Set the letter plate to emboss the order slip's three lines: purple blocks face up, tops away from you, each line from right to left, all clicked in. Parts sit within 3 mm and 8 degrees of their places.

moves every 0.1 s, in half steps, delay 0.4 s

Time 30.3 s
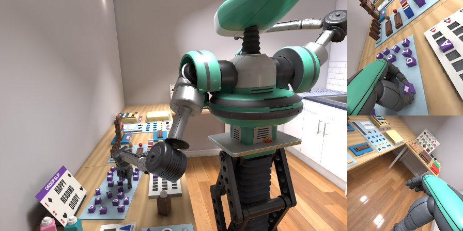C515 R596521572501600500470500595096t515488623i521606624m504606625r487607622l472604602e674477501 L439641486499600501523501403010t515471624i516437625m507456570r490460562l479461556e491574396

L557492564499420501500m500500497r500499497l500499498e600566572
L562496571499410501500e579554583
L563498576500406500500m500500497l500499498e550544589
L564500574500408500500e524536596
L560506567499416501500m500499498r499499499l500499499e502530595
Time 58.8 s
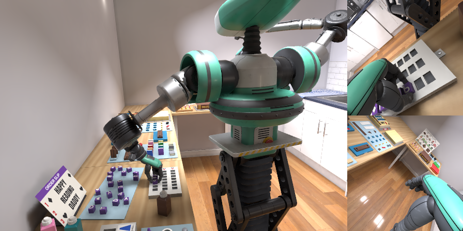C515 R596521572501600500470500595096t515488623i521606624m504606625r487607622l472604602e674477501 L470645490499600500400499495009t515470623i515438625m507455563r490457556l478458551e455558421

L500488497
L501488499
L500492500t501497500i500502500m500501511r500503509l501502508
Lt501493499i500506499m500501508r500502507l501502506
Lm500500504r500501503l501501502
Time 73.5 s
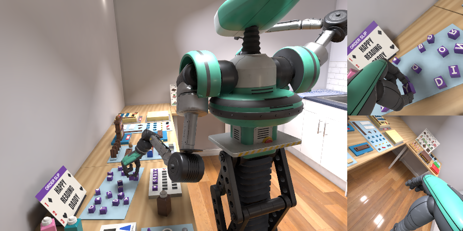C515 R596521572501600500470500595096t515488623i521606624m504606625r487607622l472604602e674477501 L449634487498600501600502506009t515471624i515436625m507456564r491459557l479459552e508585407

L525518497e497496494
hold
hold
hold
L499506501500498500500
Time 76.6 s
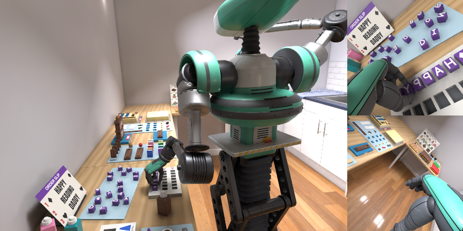C515 R596521572501600500470500595096t515488623i521606624m504606625r487607622l472604602e674477501 L469643484500600501600500508012t515473624i515436625m507455562r490457556l478458551e512583402

L499490499i500495499
L499480499t500503500i500497500e493498496
L499472501t500503501i500498501m500501505r500501502l500501501e491498497
L490472510m500502507r500502506l501503503e489504509
L476478521500498500500i500499501m499501509r500501505l501503505
L458488540500496500500t501500500r500501503l501501505
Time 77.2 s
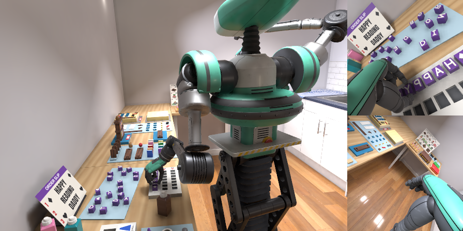C515 R596521572501600500470500595096t515488623i521606624m504606625r487607622l472604602e674477501 L469642483499600501600501509016t514474623i515432624m507455562r490457556l478458551e512583401

L443496553500494500500m500500502r500500502l500500504
L430500566500494500500m500500502r500500502
L420500573500492500500m500500502r500500502l500500502e453526588
L416500577500492500500r500500502e449518592
L416500574500492500500m500499502r500500502l501500501e450510594
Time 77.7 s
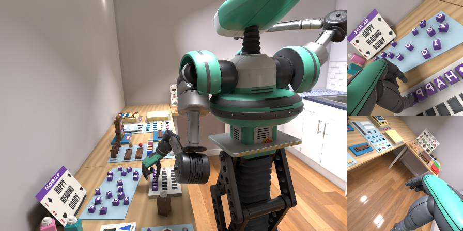C515 R596521572501600500470500595096t515488623i521606624m504606625r487607622l472604602e674477500 L464637488499600501600501510019t514477624i515430626m506457571r490459561l479461556e509585406

L416500574501492501500r500500502e454502592
L417498576501492501500
L419498577501494501500r500501501
L419498574500494503500r500501501
L426500567500494503500
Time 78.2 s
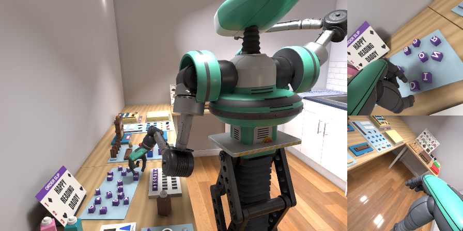C515 R596521572501600500470500595096t515488623i521606624m504606625r487607622l472604602e674477500 L444637506500600500599500517018t515476624i515430626m506457573r490459564l478461559e498591429

L437502559501494501500
L455510543501496501500
L471516527
L486514511
L496506504500500500500
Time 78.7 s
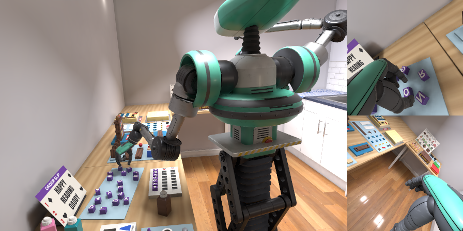C515 R596521572501600500470500595096t515488623i521606624m504606625r487607622l472604602e674477500 L421637527499600500597501524019t515476624i515430626m506456574r490460566l479461559e485585458

hold
hold
L501512499501498501500
L501524499
L501528499
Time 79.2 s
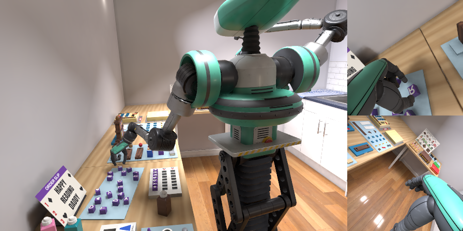C515 R596521572501600500470500595096t515488623i521606624m504606625r487607622l472604602e674477501 L416639533500600500597500525019t515476624i515430626m506456574r490460566l479461559e483582464

L500522500t500498500i500504500
L500514500t500492500i500506500
Lt500490500i500506500
Lt500496500i500506500
Lt500501500i500503499
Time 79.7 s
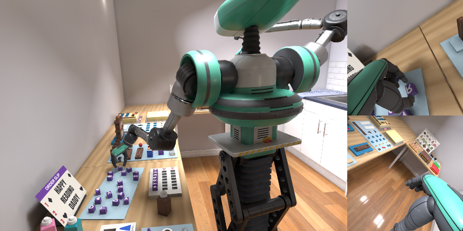C515 R596521572501600500470500595096t515488623i521606624m504606625r487607622l472604602e674477501 L416643532499600501597501526019t515476624i515430626m506456574r490460566l479461559e484582465

Lt500497499i501508498m500500499r500500499
Lt501491498i502510497m500500497r500500497l500500498
Lt501487497i501510497
L500496500m500500497r500500497l501500497
L500480500t501487496i501511497m500500497r500500497
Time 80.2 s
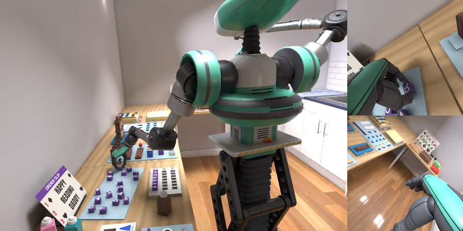C515 R596521572501600500470500595096t515488623i521606624m504606625r487607622l472604602e674477501 L416645533499600501597501526011t515472625i515435626m506456574r490460566l479461559e484582465

L500464500m500500497r500500497l501499498
L507456499500512500500t501488497m500500497r500500497l500500498
L517458497500526500500
L531470491500544500500t501489497m500500497r500500497l500500498e496518429
L539482488500562500500
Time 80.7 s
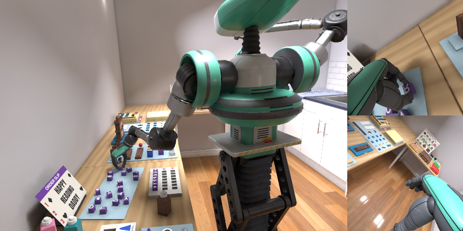C515 R596521572501600500470500595096t515488623i521606624m504606625r487607622l472604602e674477501 L416643533499600501597501526010t515471624i515437625m506456570r490460562l479461556e484582465

L551494485500578500500
L556498485501586499500m500500497r499499499l500499498
L559500485501590499500
L558498487501592499500e461468403
L558500487501592499500m500499499r500499499l500499499e447452414
